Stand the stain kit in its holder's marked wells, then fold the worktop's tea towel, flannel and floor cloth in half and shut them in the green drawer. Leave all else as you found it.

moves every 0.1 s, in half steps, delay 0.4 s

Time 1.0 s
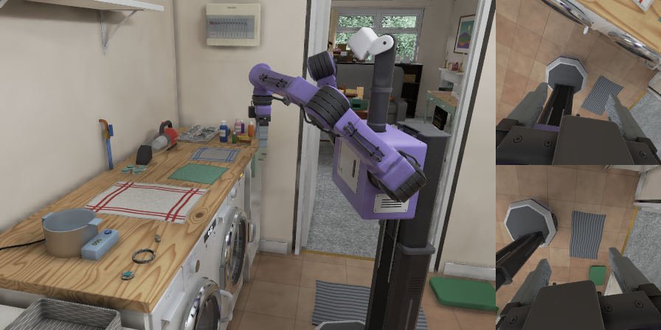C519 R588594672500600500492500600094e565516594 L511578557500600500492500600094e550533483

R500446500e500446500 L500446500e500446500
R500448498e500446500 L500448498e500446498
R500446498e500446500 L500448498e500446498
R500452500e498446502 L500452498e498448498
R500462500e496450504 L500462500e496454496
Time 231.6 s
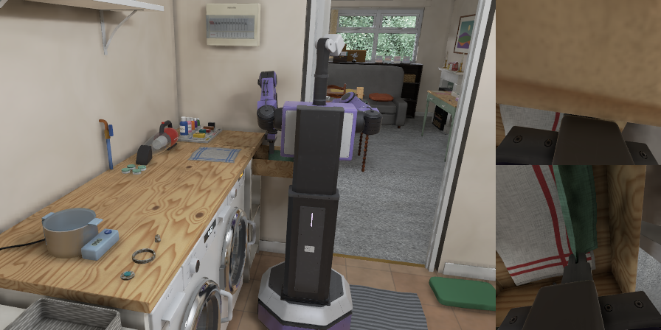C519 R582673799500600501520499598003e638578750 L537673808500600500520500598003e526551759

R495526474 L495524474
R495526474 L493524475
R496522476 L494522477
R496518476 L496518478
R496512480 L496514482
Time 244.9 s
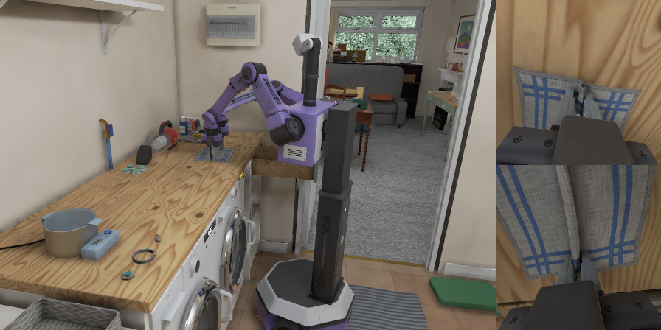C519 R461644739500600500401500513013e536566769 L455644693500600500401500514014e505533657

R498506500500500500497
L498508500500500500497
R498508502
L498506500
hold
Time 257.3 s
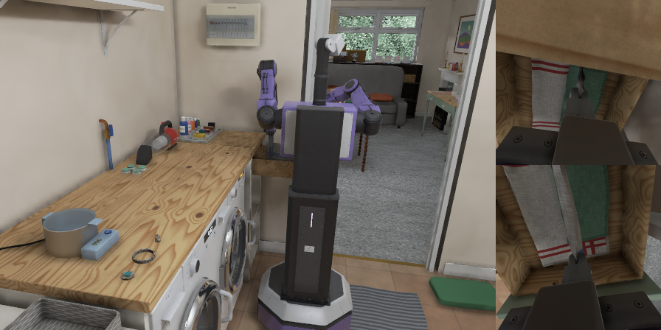C519 R580656788500600500520500598003e640560745 L535656798500600500520500598002e524535746

R500504498 L500504496
R500510496 L499510494
R499518490 L497518490
R499522486502500500500 L497522488
R496524482 L496524484
R496524478 L496524478
R495524474 L495522474
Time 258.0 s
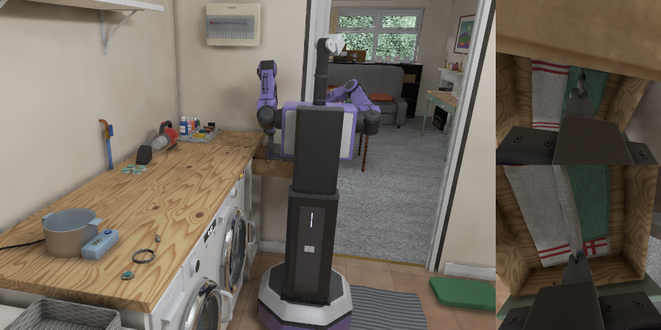C519 R580657788500600500520500598003e640561745 L535658797500600500520500598002e524536747

R495522472 L493522473e494502503
R495522472 L493520473e494502503
R495520472 L493522471e496502502
R495522472 L495522472e500502504
R495522474 L495524474
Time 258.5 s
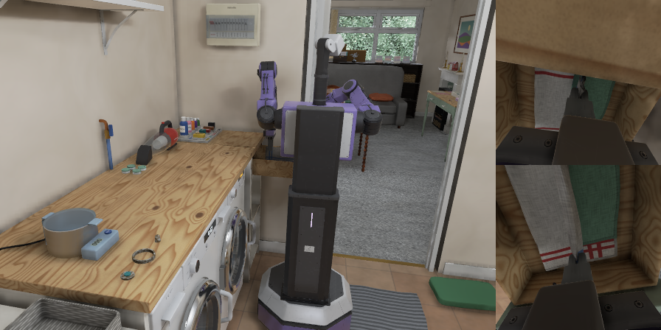C519 R579663783500600501520499598003e638561745 L534663792500600500520500598002e525537748

R495524474 L496524476
R496526476 L494524477
R496526476e492510503 L494524477
R496526476e492510503 L495526474
R496526476e492510503 L495526474
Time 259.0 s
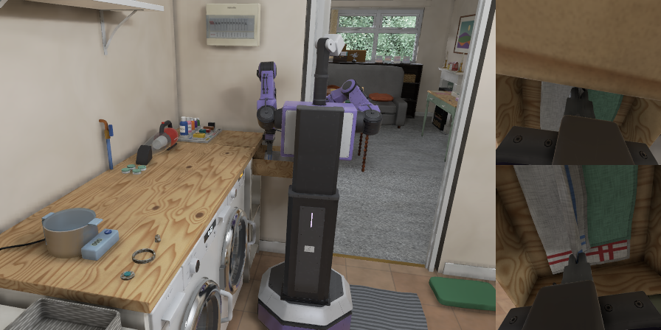C519 R578667778500600501520499598003e637561745 L533667787500600500520500598002e524538749

R495526474 L496526476
R495526474 L496526476
R495524474 L496526476
R496524476 L496526476
R496526476 L496526476
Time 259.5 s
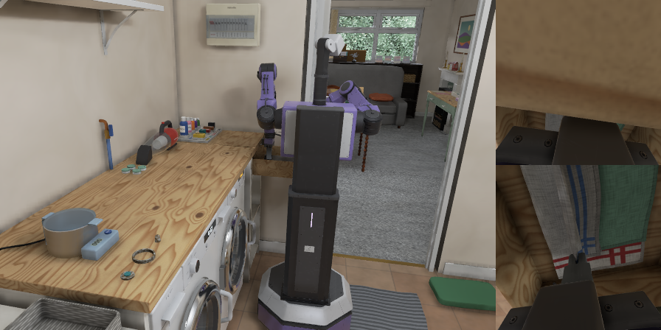C519 R577673773500600501520499598003e635563745 L532673782500600500520500598002e525540751

R496526476e490512503 L496526476
R496526476e494516505 L496524476
R496522478e499518506 L494520478
R496518478e501516506 L496518478
R496512482e503514506 L496512482
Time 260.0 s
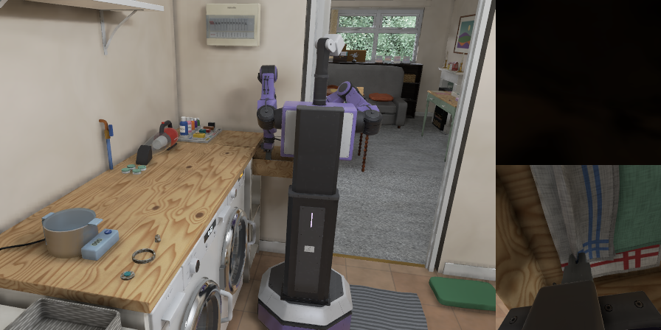C519 R576679767500600501520499598003e632564745 L531679777500600500520500598002e526543754

R499508486e505512506 L497510486
R499506492e504510504
hold
hold
hold
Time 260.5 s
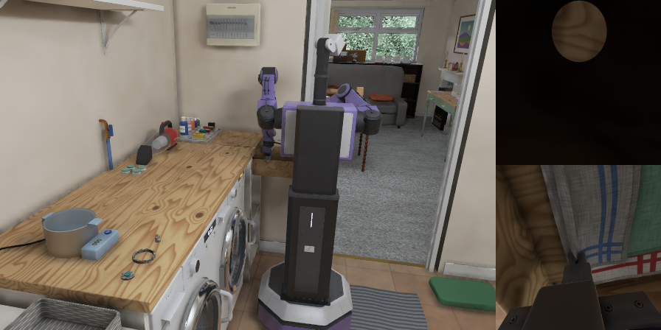C519 R575682763500600501520499598003e632567747 L530682773500600500520500598002e527545755

hold
R500498498500500500540 L500500498500500500540
R500498496500500500540 L500500496500502500540
R499500494500500500540 L499500494500502500539
R499500494500500500526 L499500494
L499500494
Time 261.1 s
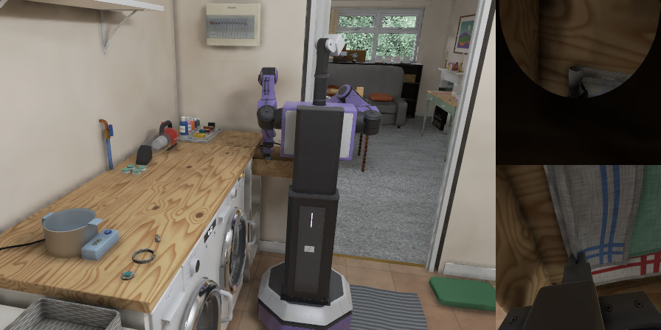C519 R575682763500600501520499598003e632568747 L530682773500600500520500598008e527545755

R500500496
hold
hold
hold
R500490500 L500480500502498500500
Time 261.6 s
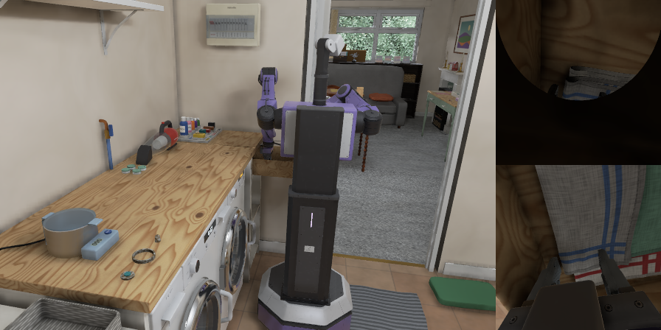C519 R575682762500600501520499598062e632567747 L530682771500600500521500598062e527545755

R500478500 L500458504
R500464502 L503432510
R500454504 L505416514
R503446508498500500500 L511404525
R505442510 L511396533
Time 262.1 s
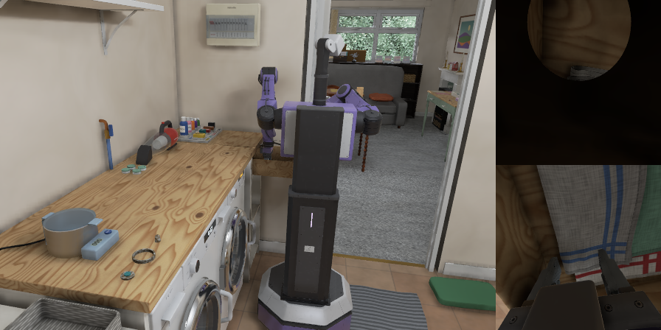C519 R575680762500600500520500598062e632566746 L530678772500600501520499598062e526543753

R505440512 L512392539e483446429
R507440513 L508390539e479452432
R506438516e527476491 L502390540e478460436
R508440517e527478491 L496390541e476468440
R508440517e525478489 L490390541e476474444
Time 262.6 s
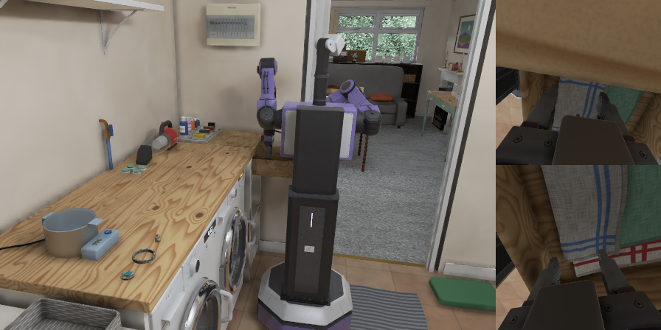C519 R576670763500600500520500598062e636560745 L531660777500600501520499598062e524530740

R512442519e525476489 L480394540e475480450
R514442519e527476489 L457410532e468486459
R518444520e529478489 L430430523e459492468
R520446522500502502500e535480489 L405456513e451498475
R524448522500500504500e541482488 L390478505e446502481
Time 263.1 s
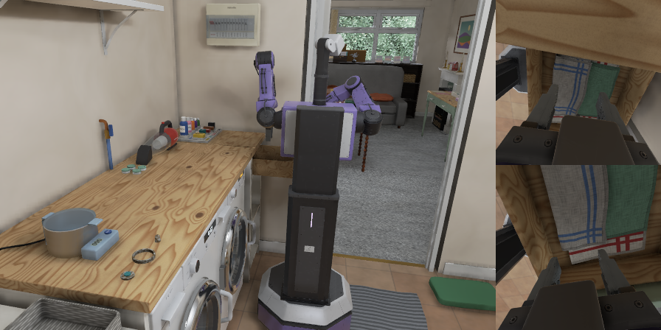C519 R578656767500600500520500598062e642555742 L530635786500600501520499598062e518523727

R528452523503500506500e547484487 L383492499e446506485
R532454523503500506500 L385496495e457506490
R530460521501500506500 L393496496e473504493
R528464519501500506500 L407498495e484504498
R522472516 L427498497
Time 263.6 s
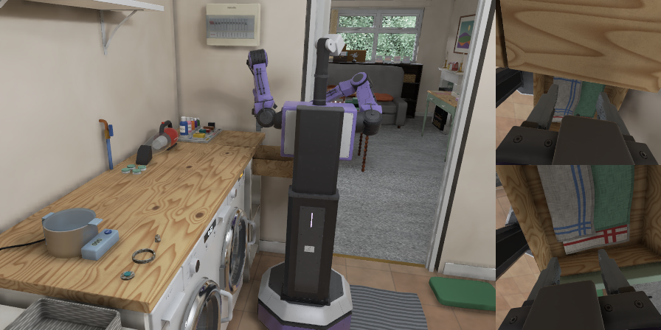C519 R582646771498600500520500598062e650550740 L512627789501600501520499598062e508522721

R517480512500500504500 L445498497
R509488507 L468498499
L484500500
L496500500500500502500
hold
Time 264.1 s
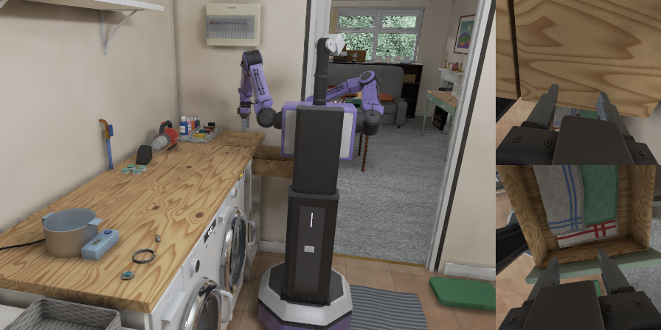C519 R587639775494600501520500598062e657549738 L494627788501600501520499598062e503523720

L500500500
hold
R508502499500500504495
R518504498503500510500
R534510499504500520495
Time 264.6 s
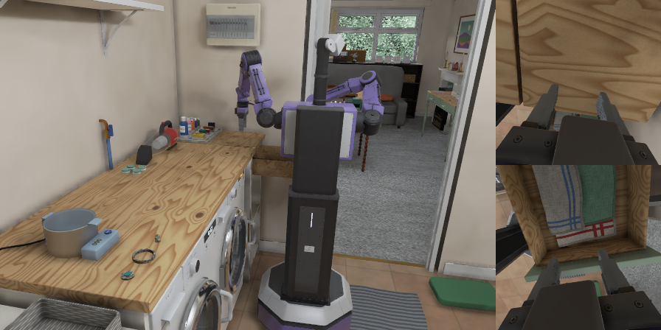C519 R588638776493600501520500598062e658549738 L491627788500600501521499598062e503523720

R548512497507500529500
R562516498508500535495
R570518497508500541500
R572520497508500543495
R570522497510502545500e635582438
